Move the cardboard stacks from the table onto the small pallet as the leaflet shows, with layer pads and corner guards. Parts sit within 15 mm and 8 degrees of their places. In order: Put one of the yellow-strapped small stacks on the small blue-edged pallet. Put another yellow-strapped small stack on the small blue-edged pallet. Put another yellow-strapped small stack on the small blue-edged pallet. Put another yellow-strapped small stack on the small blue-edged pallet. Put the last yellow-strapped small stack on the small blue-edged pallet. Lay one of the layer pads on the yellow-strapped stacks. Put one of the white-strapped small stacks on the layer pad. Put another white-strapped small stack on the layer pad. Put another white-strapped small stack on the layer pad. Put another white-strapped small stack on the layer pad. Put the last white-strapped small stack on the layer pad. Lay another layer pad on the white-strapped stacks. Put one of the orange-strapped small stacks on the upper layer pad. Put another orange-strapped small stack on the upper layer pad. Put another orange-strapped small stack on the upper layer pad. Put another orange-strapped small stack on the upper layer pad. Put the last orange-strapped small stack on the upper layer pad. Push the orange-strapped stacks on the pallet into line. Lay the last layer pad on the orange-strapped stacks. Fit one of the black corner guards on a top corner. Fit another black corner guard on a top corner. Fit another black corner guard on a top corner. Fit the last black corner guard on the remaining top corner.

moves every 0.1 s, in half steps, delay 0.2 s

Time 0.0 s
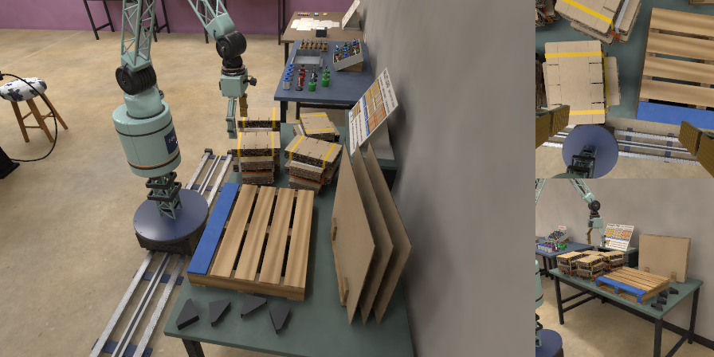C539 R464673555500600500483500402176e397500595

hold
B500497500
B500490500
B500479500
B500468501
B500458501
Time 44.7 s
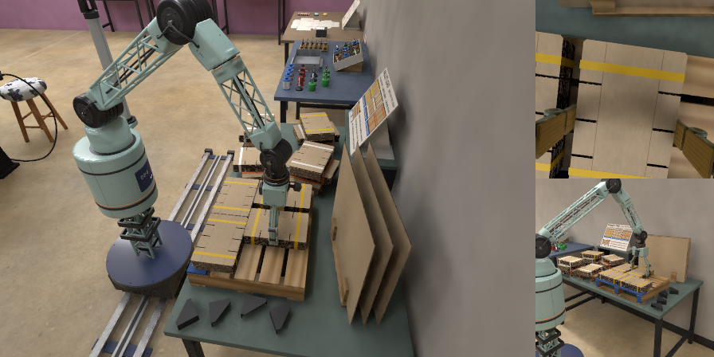C539 R503732465500600500483500401156e441552496

R500500500502500501500
R498492499509500501500
R499484497517500499500
R501478498522500494500
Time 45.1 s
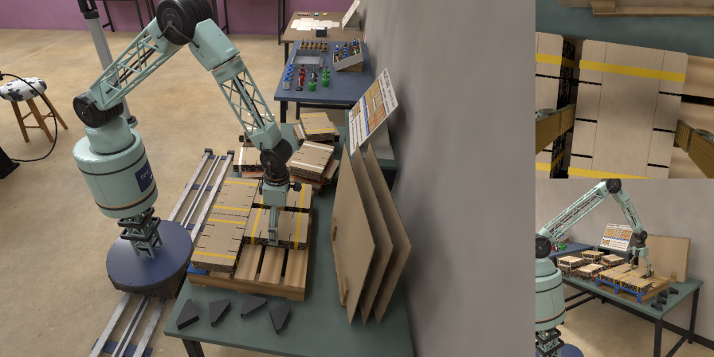C539 R503732465500600501483501401162e441552496

R501480505522500494500
R504488516516500496500
R506496525
R505500526
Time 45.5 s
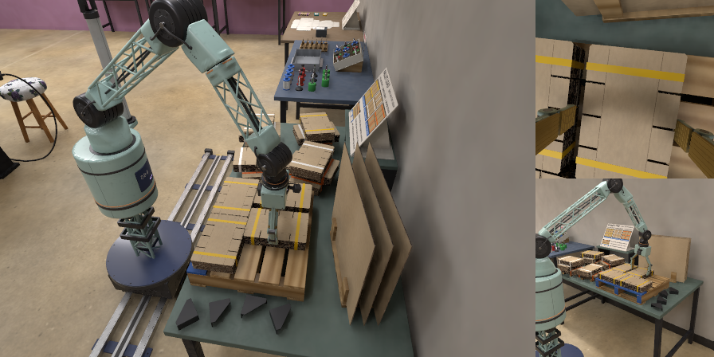C539 R503728466502599514483514402162e438552490

R503500523
R503500511
hold
hold
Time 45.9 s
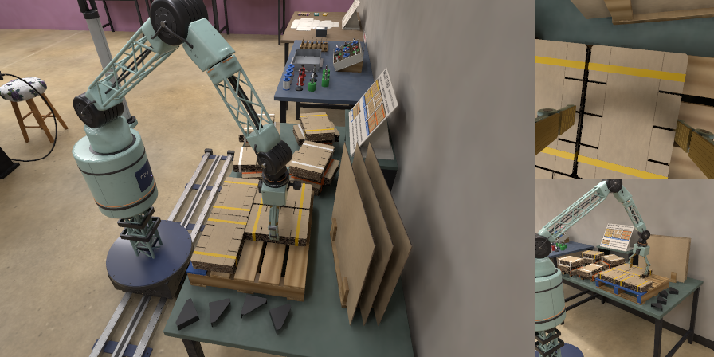C539 R504728471503599516483516403162e438551492

R499488497492500502500
R499476495482500503500
R498464496476502504500
R500464500478502506500
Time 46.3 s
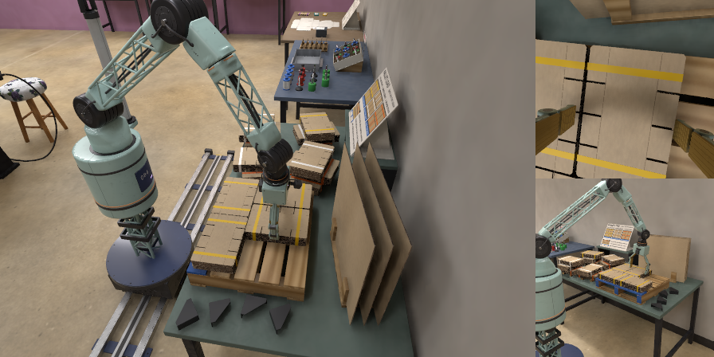C539 R504727470502599513483513402162e438550493

R508468519486502503500
R515478541493504503500
R518490555496512502500
R522494564499518502500
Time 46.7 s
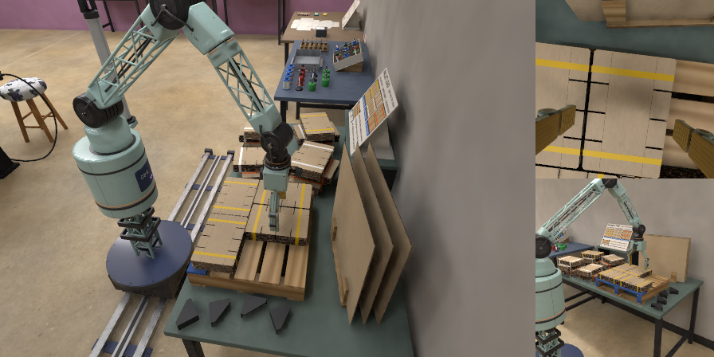C539 R505719473501600501481501402162e437544502

R526494578500522500500
R532496591500520500503
R534498602500520500500
R533498604503520499500
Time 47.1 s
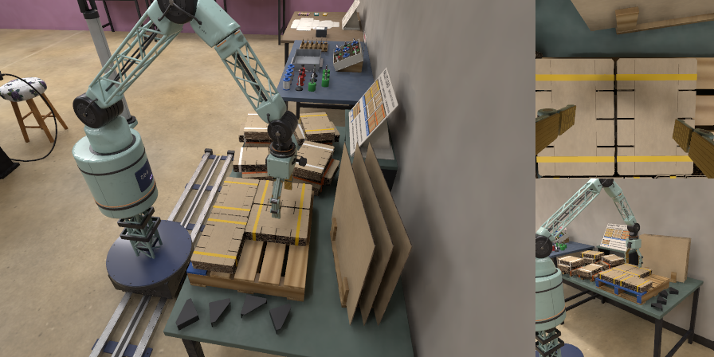C539 R510718488500600499468499405162e439542511

R534498602503520499500
R534498602503520499500
R535498605503520499500
R533498604503520499500
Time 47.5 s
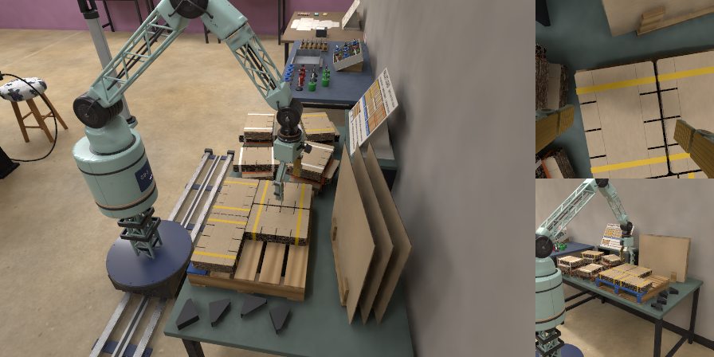C539 R517718510500600499453499412165e443542526

R533496604503520499503
R534498602503520499500
R535496605503520499500
R535498605503520499503
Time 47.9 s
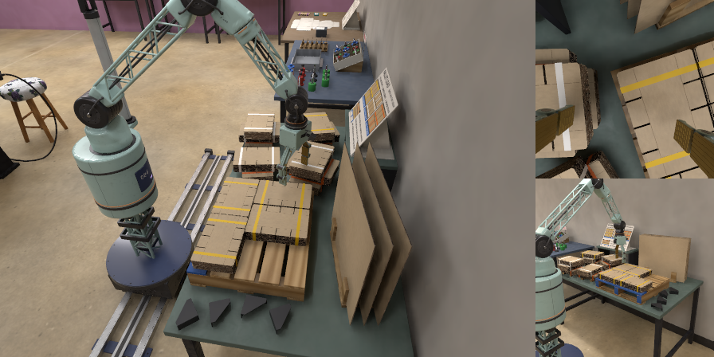C539 R524717532499600499440499420165e447543540

R536498603504520498500
R533500604504520498500
R533498604503520499500
R533498604501520498500
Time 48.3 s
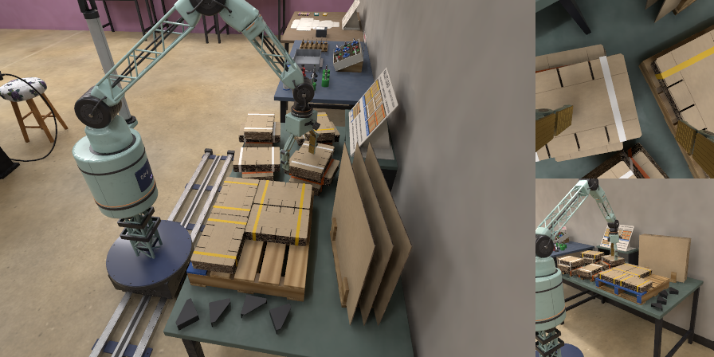C539 R531716555499600499428499430169e450546554

R534498602501522498500
R534498602504520498503
R536498603504520498500
R535496605504520498500
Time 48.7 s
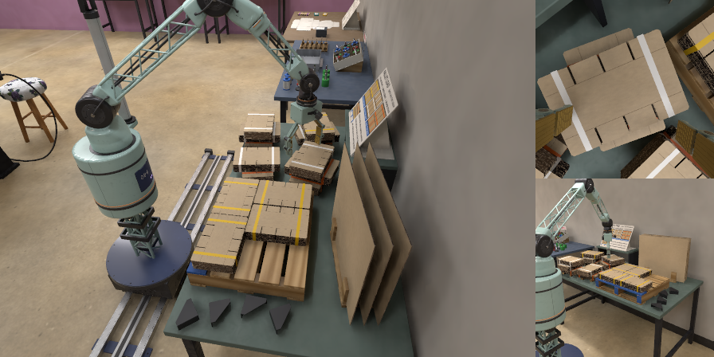C539 R538716577499600498418498443169e453550567

R533498604503520499500
R534500602501520498500
R536498603502520497500
R535498605502520497500
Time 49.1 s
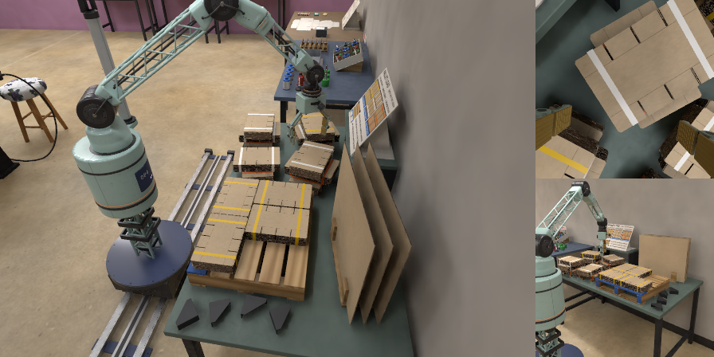C539 R545715599499600499410498457172e455556580

R534498602504520498500
R533500604504520498503
R534498602502520497500
R534498602502520497504
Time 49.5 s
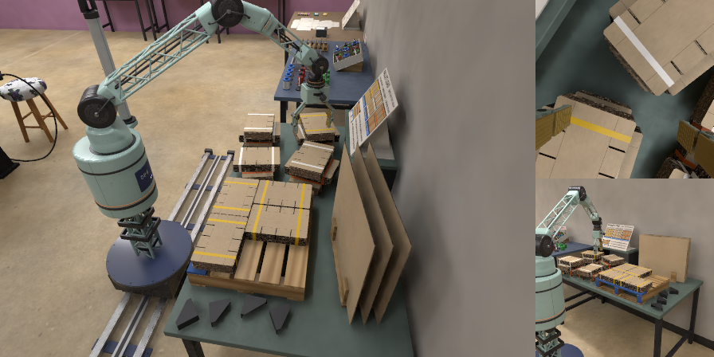C539 R552715621499600499404499472172e458565593

R533498597502518497500
R530500583504516498500
R522502560504512498500
R513502536504508498500
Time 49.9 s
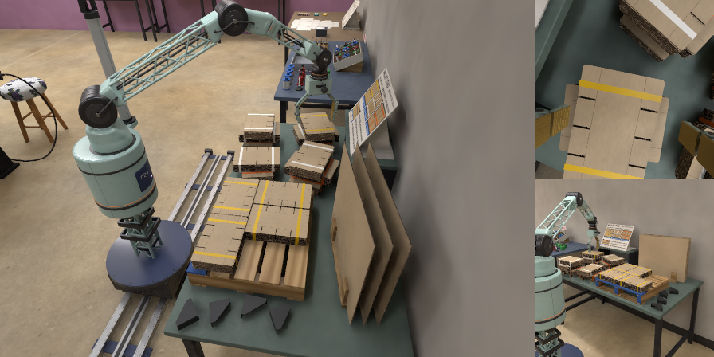C539 R559714643499600499401499486176e460576605

R506500517
hold
hold
hold
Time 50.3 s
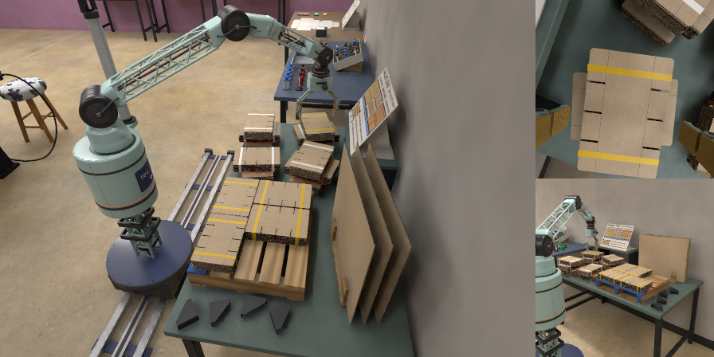C539 R561714650499600500400499491176e461583610

R501512498
R501526498
R501544498
R500550500
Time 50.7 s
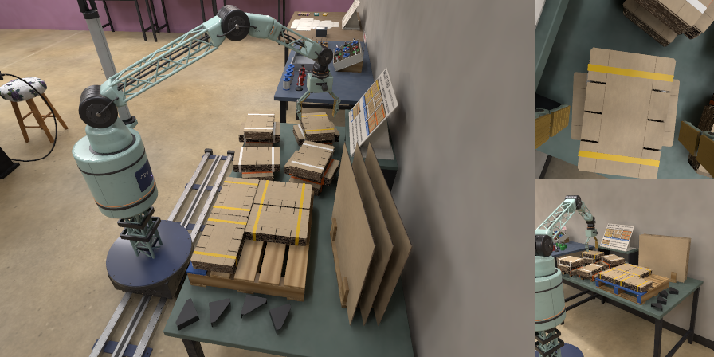C539 R562716650500600500400500491176e461582610

R500546500
R500532500
R500514500
hold
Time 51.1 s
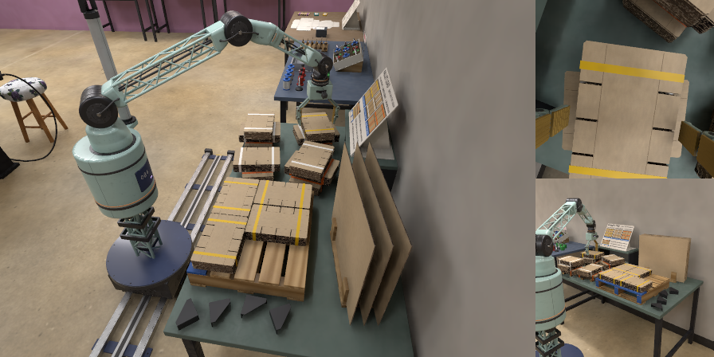C539 R562725650499600500400499491176e463588611

hold
hold
R500500500500498500465
hold
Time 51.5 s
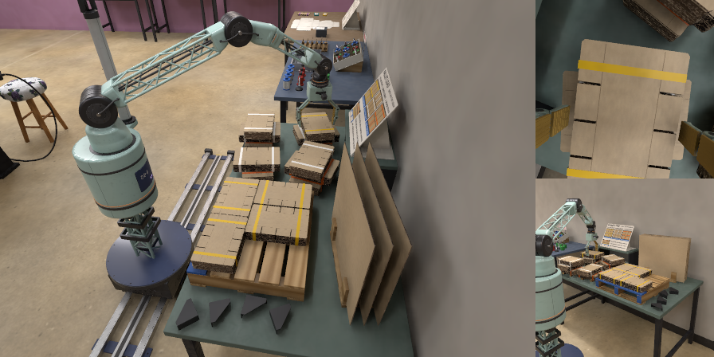C539 R562726650500600500400500491176e464589611

hold
hold
hold
hold
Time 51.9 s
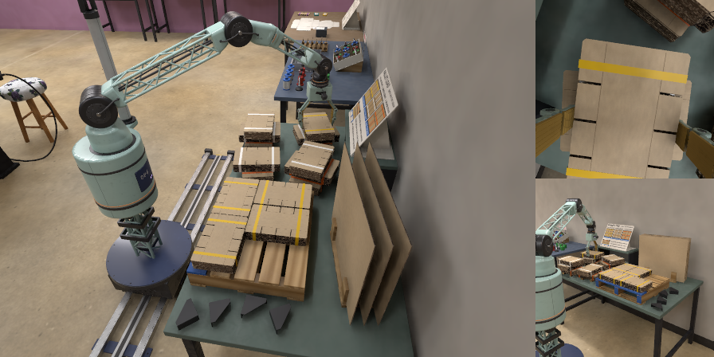C539 R562726650500600500400500490155e464589611

R500494500
R500482500
R499458495500498500500
R496432484500494500500
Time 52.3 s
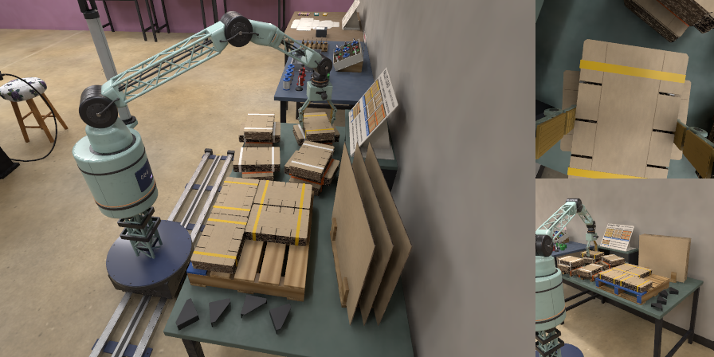C539 R562726650500600500400500490150e463588611

R489422463500490500500
R481434438500490500500
R477456421499488502500
R476476416498480503500
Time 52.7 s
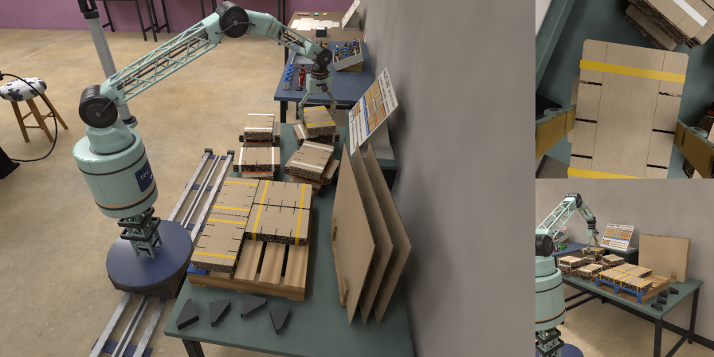C539 R560713644501600500401501485150e460579608

R475490413498476503500
R472496402498478503500
R469498393499482502500
R468500390499484502500
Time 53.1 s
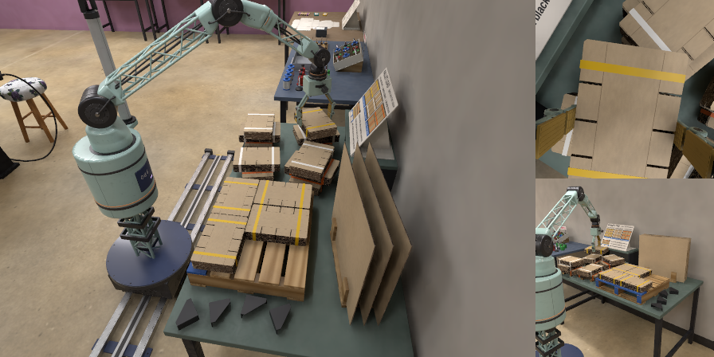C539 R555708626501600501405501470150e457565597

R467500392498486503500
R469500393498484503500
R469500393496484502500
R469498393496484502500
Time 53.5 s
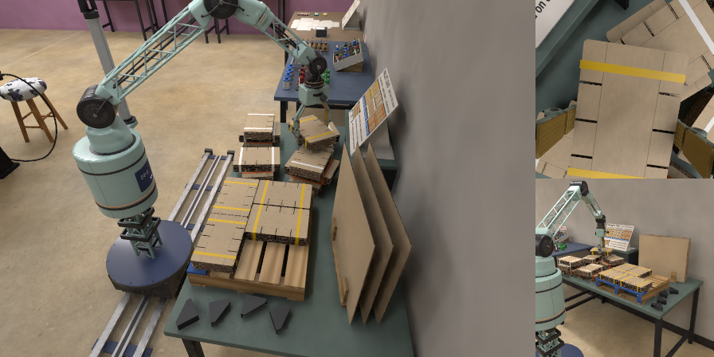C539 R548709602501600501409502459150e454555584

R467500392496484502500
R470500391498484503500
R470500391499486502500
R470502391499486502500
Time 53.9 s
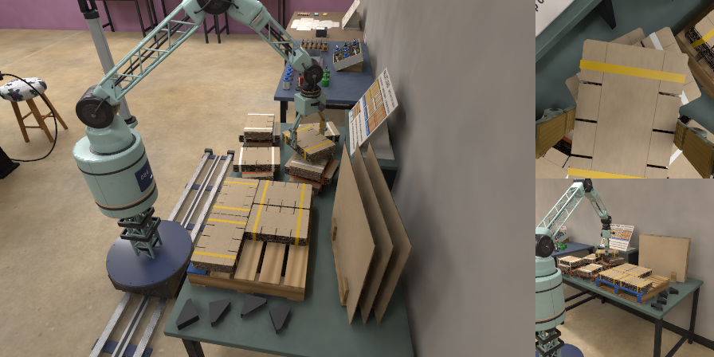C539 R542709579501600501415501447150e451549571

R467500392497484501500
R469500393497484501500
R469500393496484502500
R469500393496484502500
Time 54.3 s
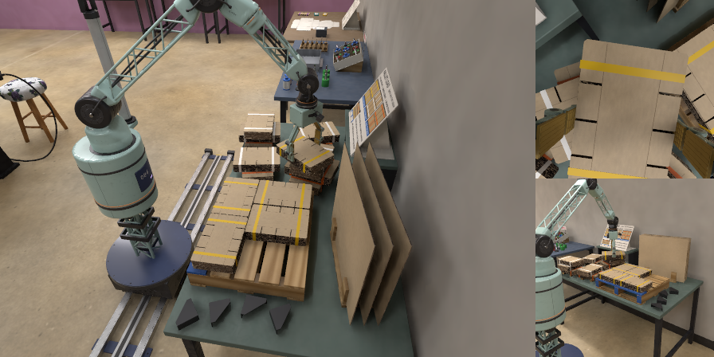C539 R535709556501600501422502437150e449544556

R469500393496484502500
R467500392497484501500
R469502393499486502500
R470500391497486501500
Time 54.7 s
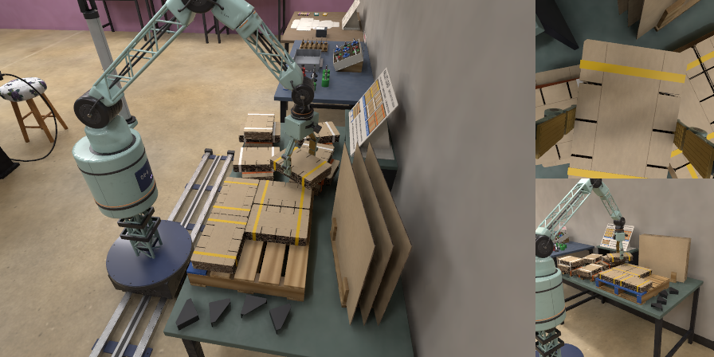C539 R529710532501600501431501428150e446541543

R470500391497484501500
R468500394497484501500
R469502393497484501500
R469502393497484501500
